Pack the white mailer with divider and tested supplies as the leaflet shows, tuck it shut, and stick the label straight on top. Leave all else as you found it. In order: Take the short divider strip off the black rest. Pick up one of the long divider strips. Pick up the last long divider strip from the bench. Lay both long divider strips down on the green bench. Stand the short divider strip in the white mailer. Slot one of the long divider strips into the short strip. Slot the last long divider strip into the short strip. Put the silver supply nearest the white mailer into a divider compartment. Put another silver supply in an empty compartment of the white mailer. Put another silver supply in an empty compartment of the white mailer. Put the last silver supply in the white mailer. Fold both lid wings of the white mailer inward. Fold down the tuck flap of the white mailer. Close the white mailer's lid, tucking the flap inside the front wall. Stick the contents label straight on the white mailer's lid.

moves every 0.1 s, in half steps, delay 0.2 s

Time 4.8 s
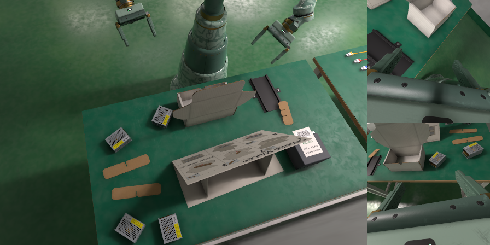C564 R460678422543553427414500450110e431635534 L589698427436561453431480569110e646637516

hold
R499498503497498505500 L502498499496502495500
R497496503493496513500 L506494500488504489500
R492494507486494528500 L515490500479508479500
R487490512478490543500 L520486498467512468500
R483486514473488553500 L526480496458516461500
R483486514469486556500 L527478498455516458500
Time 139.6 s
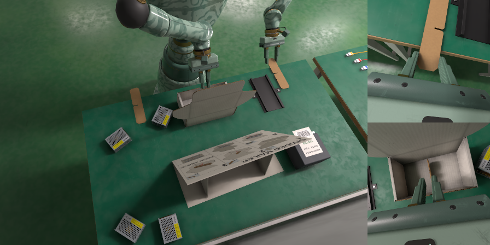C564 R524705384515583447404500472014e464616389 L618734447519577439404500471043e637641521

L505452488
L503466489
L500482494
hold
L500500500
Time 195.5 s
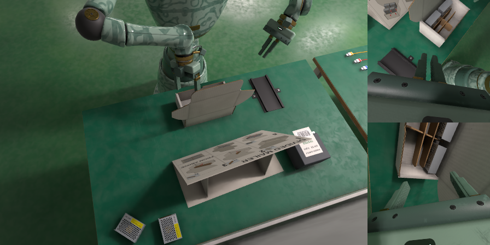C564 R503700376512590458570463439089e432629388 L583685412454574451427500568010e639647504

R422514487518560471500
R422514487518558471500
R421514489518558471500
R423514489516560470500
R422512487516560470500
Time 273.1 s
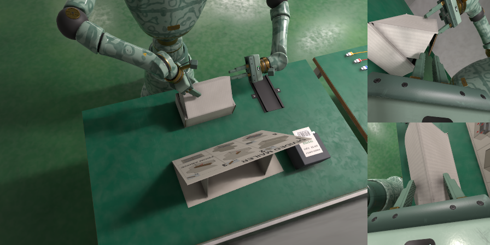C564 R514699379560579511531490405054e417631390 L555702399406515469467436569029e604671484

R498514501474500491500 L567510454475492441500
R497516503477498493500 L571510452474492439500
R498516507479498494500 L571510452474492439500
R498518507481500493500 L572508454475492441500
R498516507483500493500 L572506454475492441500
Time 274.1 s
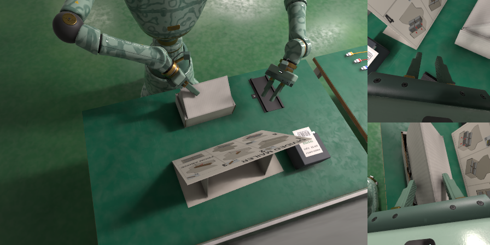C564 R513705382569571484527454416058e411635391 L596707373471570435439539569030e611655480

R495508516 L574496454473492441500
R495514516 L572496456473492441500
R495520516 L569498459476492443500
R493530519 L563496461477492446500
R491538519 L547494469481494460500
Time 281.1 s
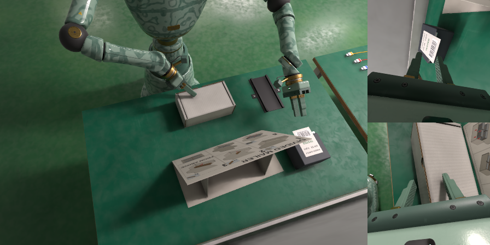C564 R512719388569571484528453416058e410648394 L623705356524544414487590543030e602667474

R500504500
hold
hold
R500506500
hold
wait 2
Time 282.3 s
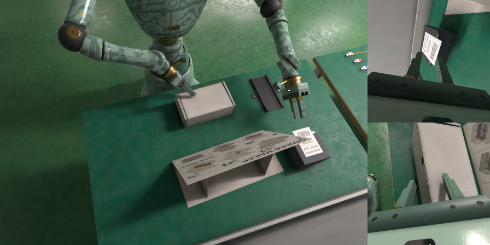C564 R510717388569571484528453416058e409648394 L623707353525538411490593536030e597675473

R492476502 L510536472477498493500
R496486501 L508524466
L506516467496500499500e481446420
R500498500 L502512472e472442419
L510498486e465450429
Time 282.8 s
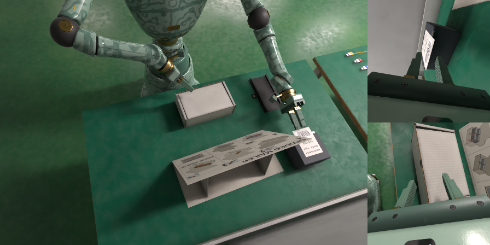C564 R508710389569571484528453416058e405642393 L626717346529518406494598517030e583679461

R500500500 L509490495e475470460
Le489488487
hold
hold
hold
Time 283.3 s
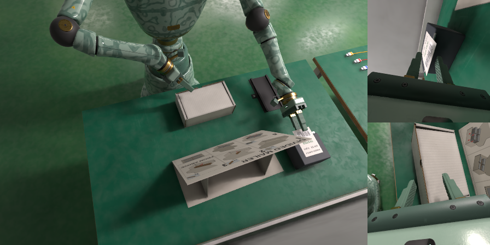C564 R508710389569571484528453416058e406642393 L628716344529518406495598517030e577669447

L501500502500500500470
L501498502
hold
hold
hold
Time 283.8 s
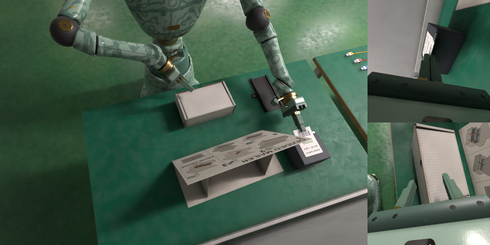C564 R508710389569571484528453416058e406642393 L628716344529517406495599516000e577669447

hold
R497494490508500504495 L501502504501498502500e525520532
R494490481516500505482 L499492509e548536567
R495488478518498505500 L496482514e544540572
R493488479518498505500e531428490 L493472519e526538561
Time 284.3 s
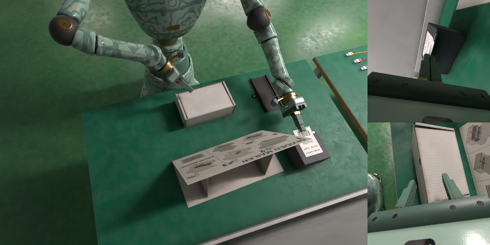C564 R508710387568572487529457414042e406640393 L628716344530517406495599516000e579670449

R491488478518500505500e537422492 L495470518e509534549
R491486471516502505500e532438496 L497472518499500498500e497532539
R492486469516502505487e516466499 L495474518e489534531
R491480459523502507500e490518501 L485464532500504500500e484544549
R488472447537500509500e479550500 L473448555499510498500e489550573
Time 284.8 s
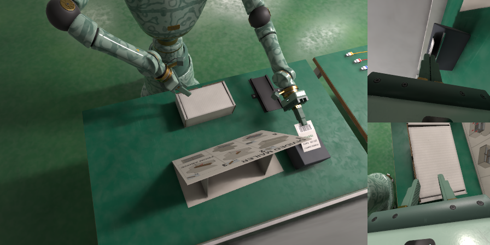C564 R506706380565576499530473409028e413623391 L626710348530518406495598517000e585680464

R488474462533498506500 L478456549499510498500
R496484487515498502500 L488480523
R500496500503500501495 L495494504498504501500e516492512
R498496494507500502500 L474484523498516501500e548480546
R495492485511500503500 L443466553499532498500e583460585
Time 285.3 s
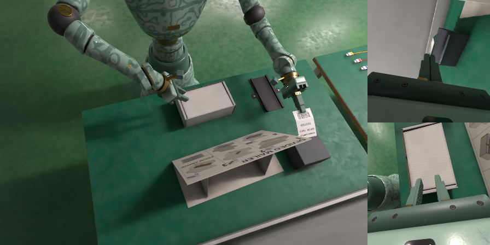C564 R504701372561577516531495405022e411628391 L622702356524518405495598518000e583689477

R496492487509500501500 L433468559500536500500
R498494494504500501500 L439478546501532502500
L444482536501528502500
L448484533500528500500
L444490534500528500500
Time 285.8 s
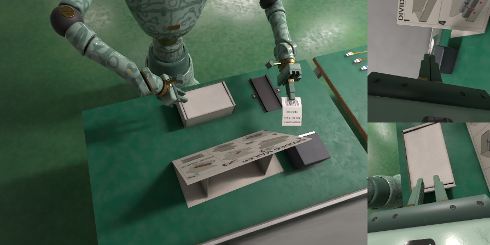C564 R503700369561577521531502405022e413630391 L609695368500518402500598518000e600679493

L442494537501528502500
L431494534501532502500
L416494533502536499500
L395496533500544500500
L383498535500550500500
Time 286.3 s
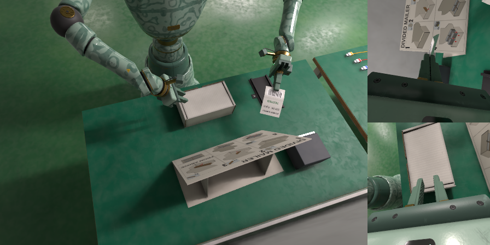C564 R503700369561577521531501405022e413630391 L594692376474517405505599517000e614654494

L379500536500552500500
L380500538500550500500
L380498538500550500500
L386502530500552500500e488478437
L392506517500552500500e478482417
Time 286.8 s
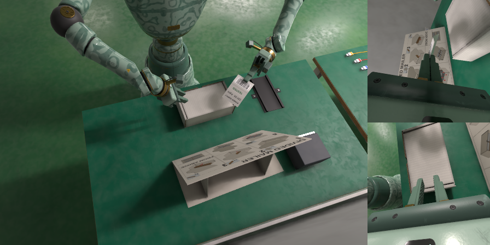C564 R503700369560577521531501405022e413630391 L563692386437517424511599513000e616646487

L412514492500550500500e464492400
L431526467502546499500
L451526459501538497500
L470520463500526500500
L485510480500514500500
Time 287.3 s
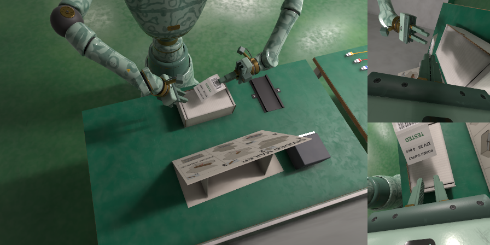C564 R503700369560577521531501405022e413630391 L539696384410517459515599508000e608644465

L494504494
hold
hold
R501500502
R508502506 L500506500
R518504511 L501516497
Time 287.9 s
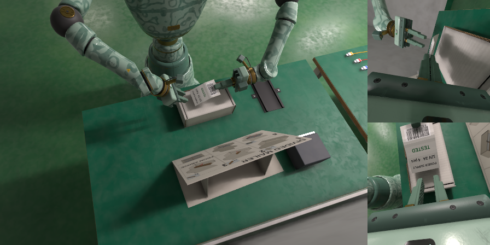C564 R503700369560577521531501405022e413630391 L536698380407517468516598506000e600647455

R535510516499498498500 L501528496498498501500
R548518518 L503536495
R550528520 L506538498
R546534519497500499500 L509534501
R532540515 L506530505
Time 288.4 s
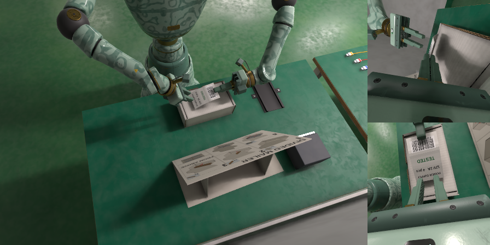C564 R510703372561576521532501405022e418632390 L536704379407517467516599506000e597651454

R520542510 L505526503
R510538505 L504518501
R505528503 L503512501
R501518502
R499514503
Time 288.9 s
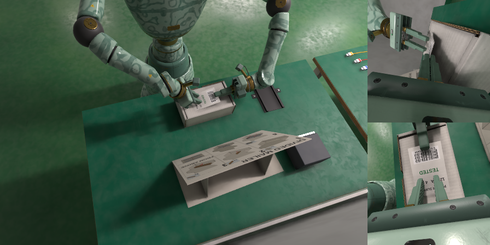C564 R518714375561576520532500405022e427640390 L539712379407517467516599506000e594657453

hold
R499514503501500502500
hold
hold
L498500501502500499510
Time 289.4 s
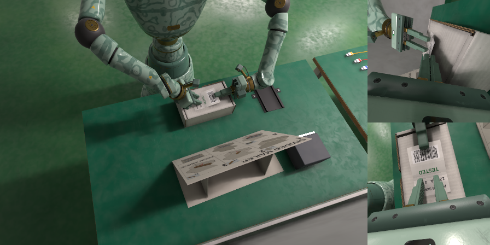C564 R518714375562576520532500405022e427640390 L539712379407517467517599505000e594657453

L500500500502500499508
hold
L500502500501500502500
L503498501
L512496505
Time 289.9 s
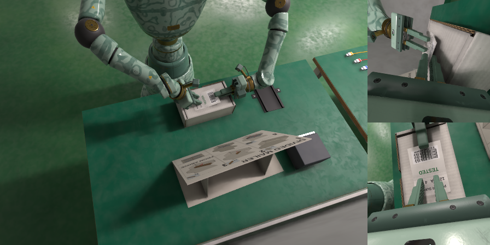C564 R518714375562576520532499405022e426640390 L539713379407518467517598505006e594657453

L526492511
L540486513
L547474515
L550460518
R501510502 L550450518
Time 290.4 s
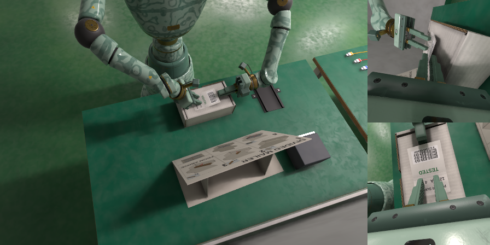C564 R518714375562576520532499405022e426640390 L544711381407517466516599505006e597655455

R501504502 L549442516
R510496505 L540448513
R526490511 L528462510
R538492515 L514478506
R539502517 L505492503
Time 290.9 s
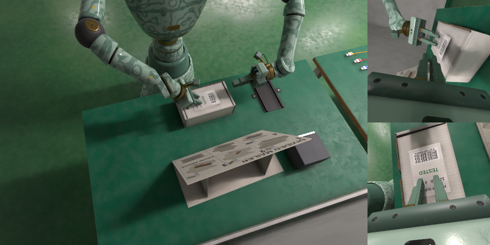C564 R519714375561576520532500405022e427640390 L556698386407517466516599506006e606646463

R527510512
R512512505
R503510503
hold
R503506503
